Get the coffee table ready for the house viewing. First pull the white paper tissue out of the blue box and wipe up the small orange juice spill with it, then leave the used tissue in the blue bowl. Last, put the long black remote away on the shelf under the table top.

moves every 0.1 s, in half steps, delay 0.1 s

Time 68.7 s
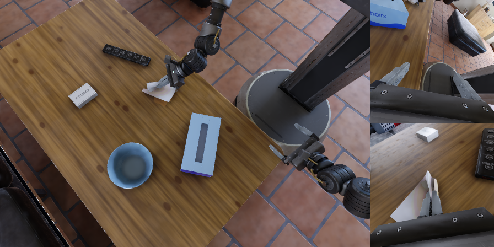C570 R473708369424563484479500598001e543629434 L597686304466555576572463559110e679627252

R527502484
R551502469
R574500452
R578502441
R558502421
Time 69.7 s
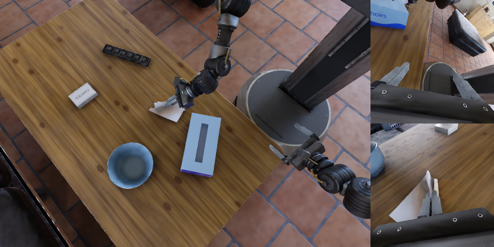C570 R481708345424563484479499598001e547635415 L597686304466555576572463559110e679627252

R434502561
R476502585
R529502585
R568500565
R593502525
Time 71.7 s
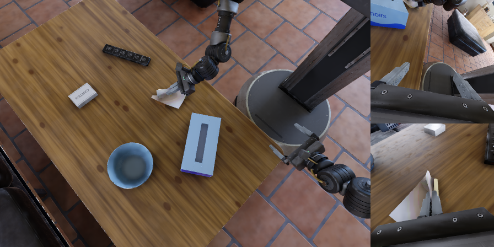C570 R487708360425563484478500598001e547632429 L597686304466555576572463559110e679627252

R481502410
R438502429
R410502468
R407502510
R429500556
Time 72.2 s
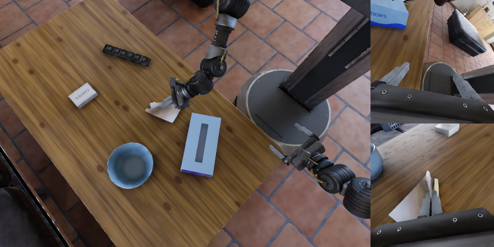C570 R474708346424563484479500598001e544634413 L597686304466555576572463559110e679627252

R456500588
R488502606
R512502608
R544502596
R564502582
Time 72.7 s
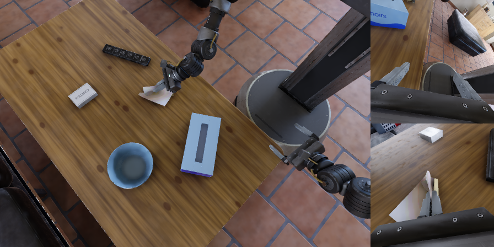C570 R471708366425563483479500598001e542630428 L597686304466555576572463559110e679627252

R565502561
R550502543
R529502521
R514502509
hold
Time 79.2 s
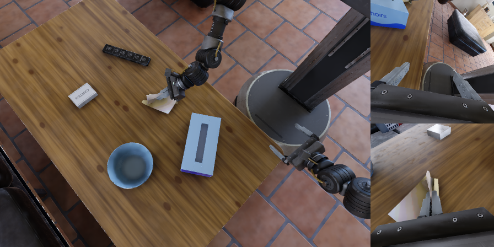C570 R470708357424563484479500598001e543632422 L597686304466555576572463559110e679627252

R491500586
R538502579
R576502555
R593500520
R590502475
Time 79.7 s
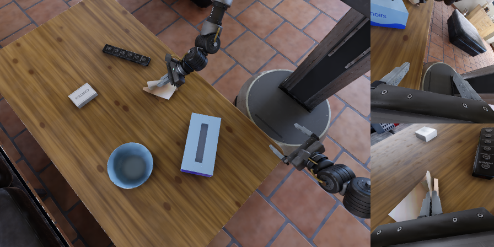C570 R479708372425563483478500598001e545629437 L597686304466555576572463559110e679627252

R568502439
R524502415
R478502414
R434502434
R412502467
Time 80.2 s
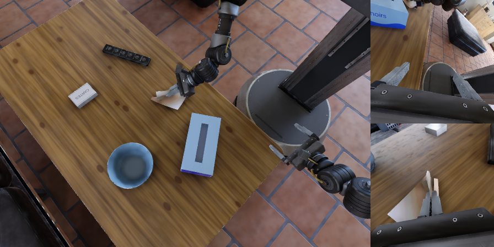C570 R481708355424563484479500598001e546634424 L597686304466555576572463559110e679627252

R409502517
R428500553
R471500581
R518502587
R563500569
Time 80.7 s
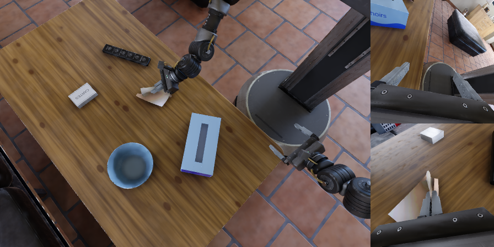C570 R469708367425564483479500598001e542629430 L597686304466555576572463559110e679627252

R589502536
R594502491
R580502454
R543502422
R495502411
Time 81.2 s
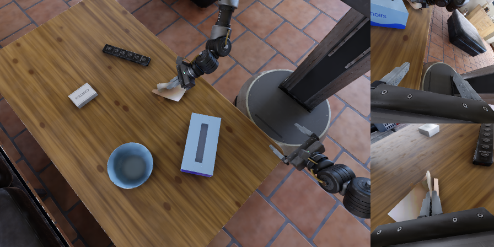C570 R486708366424563484479500598001e548631435 L597686304466555576572463559110e679627252

R450502425
R419502454
R407502499
R419502537
R464500570
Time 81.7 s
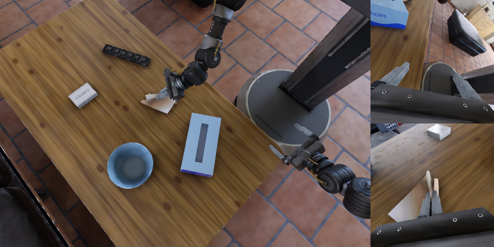C570 R470708357424563484479500598001e543632422 L597686304466555576572463559110e679627252

R512500587
R552502586
R569502575
R566502559
R549500541
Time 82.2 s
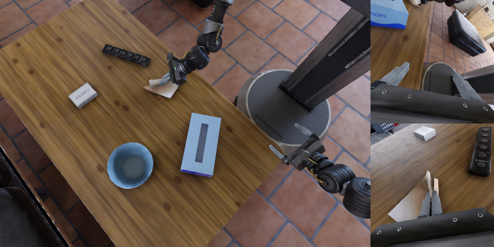C570 R478708374425564483479500598001e545628437 L597686304466555576572463559110e679627252

R528502523
hold
hold
hold
R502502494
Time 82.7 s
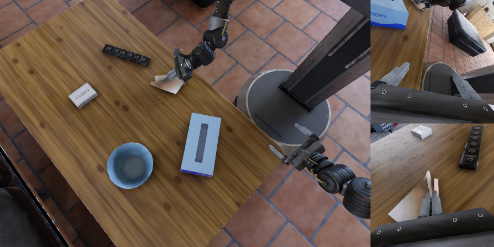C570 R482708378424563483479500598001e547627443 L597686304466555576572463559110e679627252

R497502471
R492502444
R485502416
R485502399
R497502389
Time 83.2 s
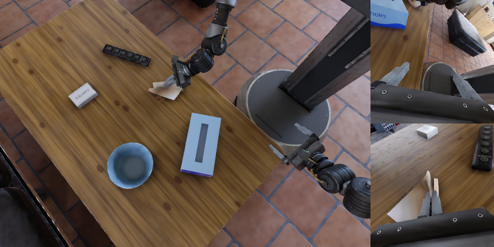C570 R479708365424563484479500598001e546631431 L597686304466555576572463559110e679627252

R502502393
R479500403
R445500421
R416502455
R408502495
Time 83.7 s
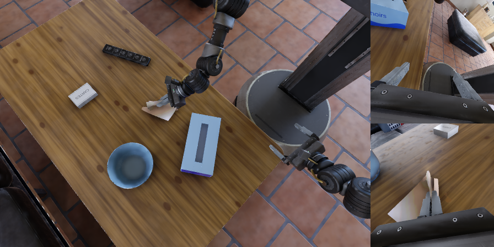C570 R472708345424563484479500598001e544634414 L597686304466555576572463559110e679627252

R421500542
R450500574
R499500587
R545500577
R583500547
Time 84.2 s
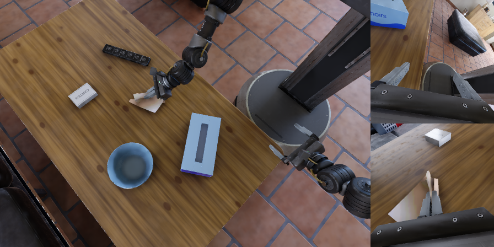C570 R461708357425564484479500598001e539630416 L597686304466555576572463559110e679627252

R596502511
R587502465
R561502430
R512502411
R466502416
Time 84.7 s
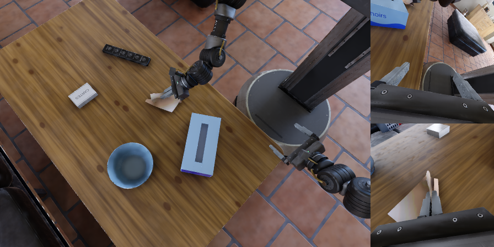C570 R478708351424563484479500598001e545634419 L597686304466555576572463559110e679627252

R426502444
R409502481
R414502527
R437502563
R483502585
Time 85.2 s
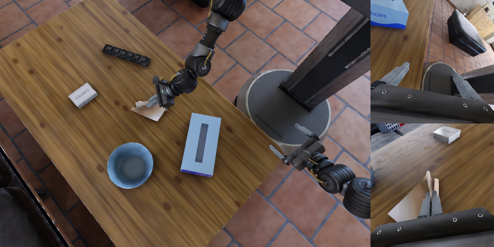C570 R460708350425564484479500598001e539631411 L597686304466555576572463559110e679627252

R530500583
R572500561
R594502527
R594502480
R573502443
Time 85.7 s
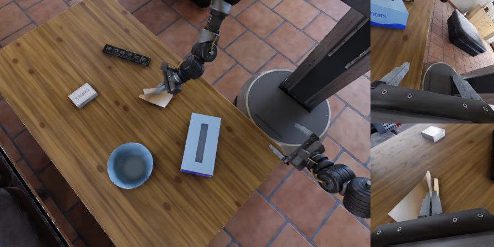C570 R474708360424563484479500598001e544631427 L597686304466555576572463559110e679627252

R529502417
R482502413
R439502432
R415502465
R411502513
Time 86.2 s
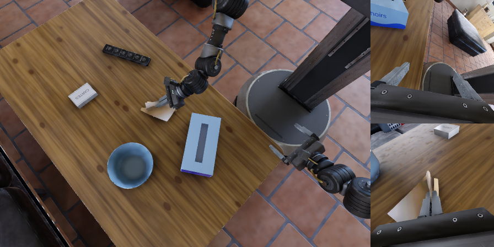C570 R471708345424563484479499598001e544634413 L597686304466555576572463559110e679627252

R429502551
R476502581
R524502589
R556502594
R567502592
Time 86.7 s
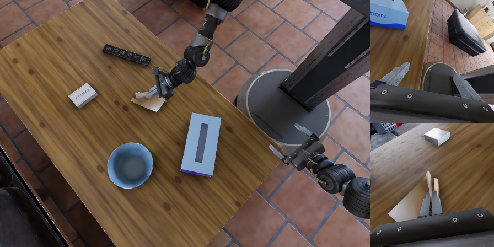C570 R464708359425563483479500598001e540630418 L597686304466555576572463559110e679627252

R574502584
R578502574
R568502558
R553502542
R530502523
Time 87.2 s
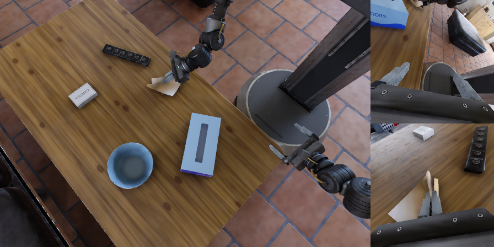C570 R480708376424563483478500598001e545628439 L597686304466555576572463559110e679627252

hold
hold
hold
R502502494
R495502473
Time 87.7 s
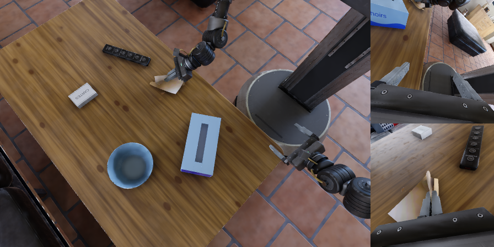C570 R482708378424563483479500598001e546627442 L597686304466555576572463559110e679627252

R490502444
R497502414
R501502401
R482502400
R452502413
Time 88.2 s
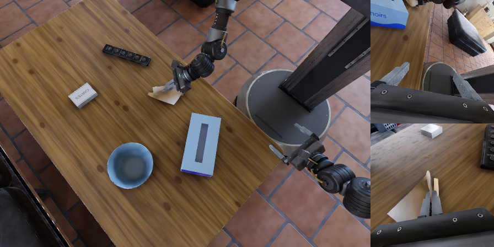C570 R480708362424563484479499598001e545631431 L597686304466555576572463559110e679627252

R420502444
R408500484
R418500534
R444500569
R493500587
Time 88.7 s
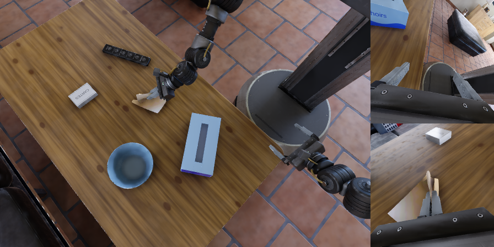C570 R462708357425564484479500598001e540631417 L597686304466555576572463559110e679627252

R541500582
R581500552
R597500513
R589502466
R561502430
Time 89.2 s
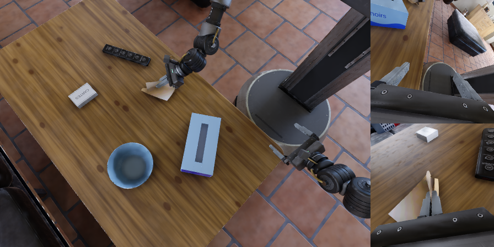C570 R475708369425564484478500598001e543628434 L597686304466555576572463559110e679627252

R510502412
R464502417
R424502445
R409502482
R425502531
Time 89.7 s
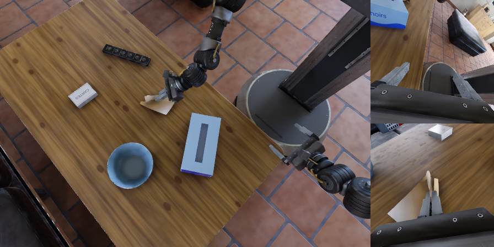C570 R470708353424563484479500598001e543632419 L597686304466555576572463559110e679627252

R460502564
R514500579
R559502578
R584502574
R585502571
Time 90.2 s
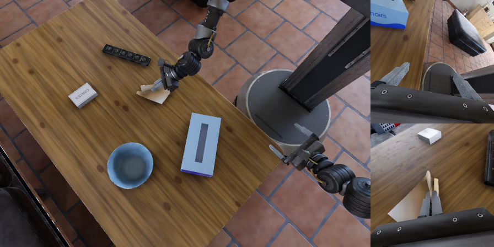C570 R469708367425563483479500598001e541629429 L597686304466555576572463559110e679627252

R570502559
R553502542
R530502523
hold
hold
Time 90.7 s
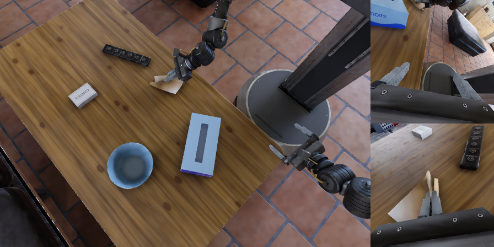C570 R482708378424563483479500598001e546627442 L597686304466555576572463559110e679627252

hold
R504478501 L503500497
R504450499 L507502492500498500500
R501418490 L510502489
R500404475500498500500 L514502486498498499500
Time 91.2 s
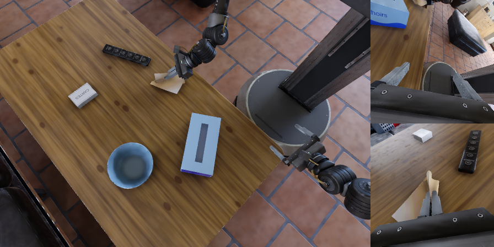C570 R483700378425564484479500598001e544623446 L598686303465555576571463560110e680627252

R499404449500496500500 L515504482498498499500
R501418426501494498500 L518506479498496499500
R502438405501494498500 L521506478
R503454395501494498500 L521504476498496499500
R504462387499492497500 L523506472498496499500
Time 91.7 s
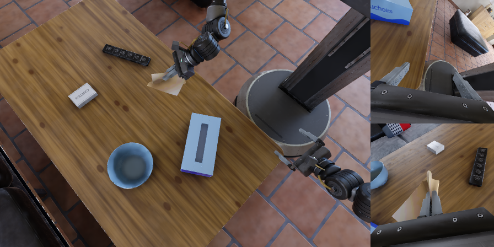C570 R483681359426565481474499597001e537622440 L603687298464557574570464562110e685625250

R502462388499492497500 L525506473498494499500
R502462388499492497500 L525506473
R503462391501492498500 L525506473498496499500
R501462390501492498500 L525508473498496499500
R495460390501490498500e502516411 L527508471499494497500
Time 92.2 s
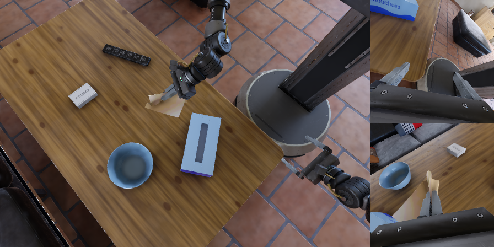C570 R483673335428566476469500595001e535625424 L608689291461558572567464565110e690624248

R489456392501490498500e506514411 L525506473499494497500
R484454397501490498500 L523506472
R474450400501490498500 L521504476498496499500
R467448401501488496500 L521504476498496499500
R459444405499488496500 L520504480498496499500
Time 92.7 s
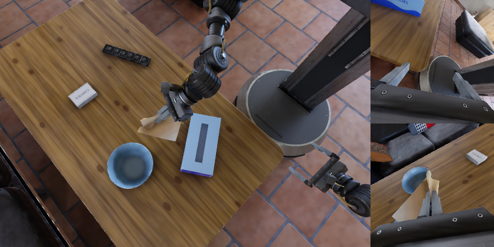C570 R477661306432568471460499592001e535627397 L615690284459560569564464568110e697621246

R456444410499488497500 L517504483
R447442417501488498500 L514504484498498499500
R438440423501486498500e488456409 L511504487
R434438430501486496500e485448412 L508502490500498500500
R430438435501486496500e477434415 L506502494500498500500
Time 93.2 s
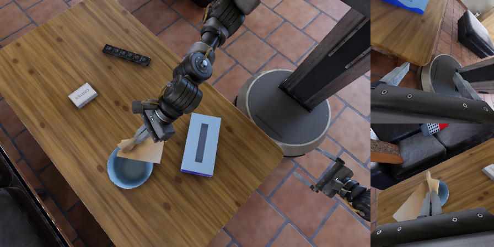C570 R465648288437569465451500587001e533620379 L618691281458560568563465570110e699620246

R425438442501488498500
R426442451501488498500
R439452462501490498500
R456464476501492498500
R477480488
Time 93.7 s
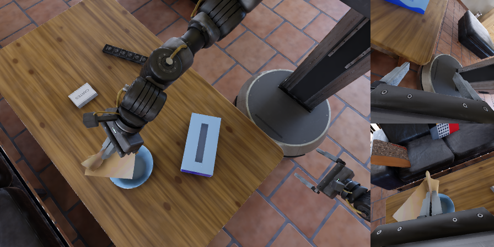C570 R448634274443571460443500582001e525598359 L618691280458560568562465570110e700619246

R489492496
hold
hold
hold
hold
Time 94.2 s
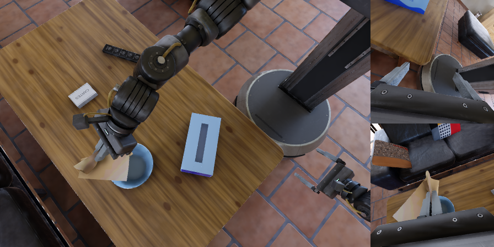C570 R447633274443571459442500582001e525596358 L618691280458560568562465570110e700619246

hold
hold
R499502502 L500502500
R499508502e503510499 L500508500e499510502
R500520500e503522499 L500520500e499522502
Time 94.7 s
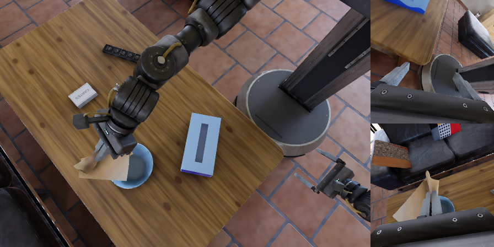C570 R446634274443571459442500582001e525596358 L618692280458560568562465570110e700619246

R503532499e503536499 L500532500e502536501
R501542498e500544500 L501542498e500544500
R500552500e500548500 L500552500e497550501
R500558500e500548500 L500558500e495550502
R500554500e500546500 L500554500e497548501
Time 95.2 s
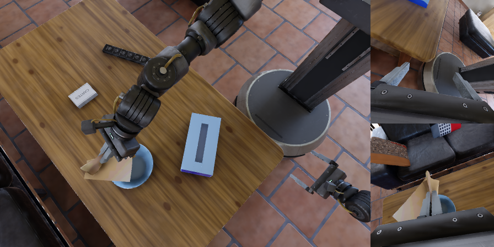C570 R447643274443571459442500582001e525604358 L618701280458560568562465570110e700628246

R499548502e500546500 L500548500e500546500
R499544502e500546500 L500544500e500546500
R500544500e500546500 L500546500e500546500
R500548500e501546498 L500548500e500548500
R500544500e500546500 L499544502e500546500
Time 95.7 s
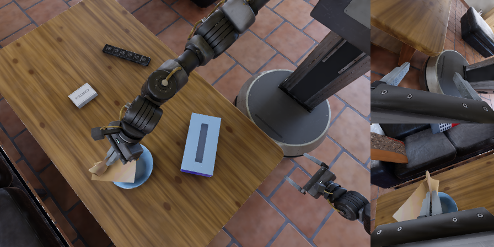C570 R446656274443571459442500582001e525616358 L618714280458560568562465570110e700640246

R500544500e500546500 L500544500e500546500
R502544501e500546500 L500544500e500546500
R500544500e500544500 L500544500e500544500
R500544500e500544500 L500542500e500544500
R500542500e500544500 L500542500e501544498
